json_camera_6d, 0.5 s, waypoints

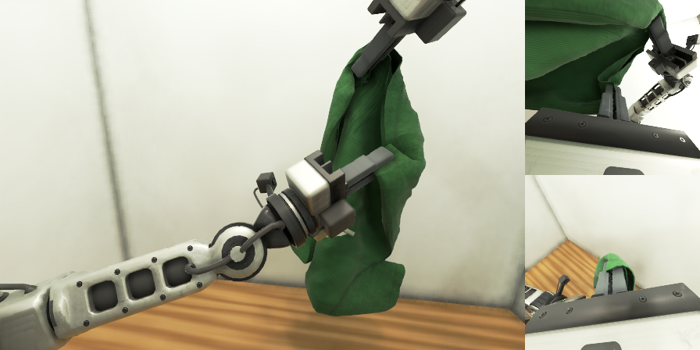R 152 -163 358, -31 38 87, 80 -39 46, 3. L 151 -19 309, 85 -51 12, -26 -62 -74, 3. Base. Head -3 14. Camera 1312, 0 -97 -25
{"right": {"position": [0.152, -0.163, 0.358], "rotation": [-0.512, -0.838, 0.187, 0.800, -0.387, 0.458], "gripper": 0.003}, "left": {"position": [0.151, -0.019, 0.309], "rotation": [-0.454, -0.602, 0.657, -0.259, -0.616, -0.744], "gripper": 0.003}, "base": [0.000, 0.000, 0.000], "head": [-0.052, 0.251]}

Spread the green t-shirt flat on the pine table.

{"right": {"position": [0.170, -0.164, 0.360], "rotation": [-0.188, -0.929, 0.319, 0.941, -0.077, 0.330], "gripper": 0.006}, "left": {"position": [0.164, -0.022, 0.291], "rotation": [-0.337, -0.708, 0.621, -0.168, -0.604, -0.779], "gripper": 0.000}, "base": [0.000, 0.000, 0.000], "head": [-0.052, 0.251]}
